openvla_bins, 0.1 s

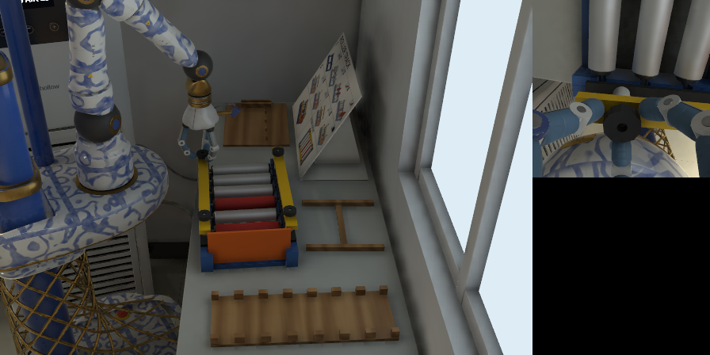R -168 -65 1768, -1 82 57, -33 53 -78, 34, tips 0 -25 146, 22 13 146, -21 12 146. Base. Camera 1071, 0 -82 -57

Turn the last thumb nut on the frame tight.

128 128 128 128 96 106 67 128 128 128 128 128 128 128 128 128 128 128 128
